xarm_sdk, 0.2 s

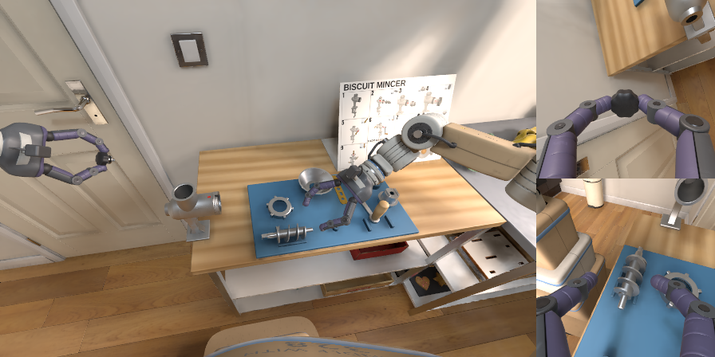R 366 -176 120, -22 81 -54, 96 28 2, 59, tips 0 -39 146, 0 36 147. L 498 299 255, 49 -50 -72, -74 20 -64, 23, tips 0 19 145, 0 -20 146. Base. Head -9 49. Camera 99 -12 583, 65 -10 -75, -16 -99 0
right.set_servo_cartesian([366.4, -176.4, 119.8, 177.4, -57.1, 108.4])
right.set_gripper_position(395)
right.move_thumb(0.0, -39.3, 146.0)
right.move_index(0.0, 35.9, 146.7)
left.set_servo_cartesian([497.5, 298.7, 254.8, -138.3, -15.8, -118.4])
left.set_gripper_position(155)
left.move_thumb(0.0, 19.4, 145.1)
left.move_index(0.0, -20.2, 145.7)
base.move(0.0, 0.0, 0.0)
head.move(-9.1, 48.6)

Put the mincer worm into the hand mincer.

right.set_servo_cartesian([370.5, -172.0, 94.7, 179.4, -44.4, 105.9])
right.set_gripper_position(274)
right.move_thumb(0.0, -34.3, 145.5)
right.move_index(0.0, 26.9, 145.2)
left.set_servo_cartesian([497.4, 298.7, 255.0, -138.2, -15.9, -118.5])
left.set_gripper_position(54)
left.move_thumb(0.0, -4.4, 133.7)
left.move_index(0.0, 15.3, 127.3)
base.move(0.1, 0.2, 0.0)
head.move(-8.9, 48.6)
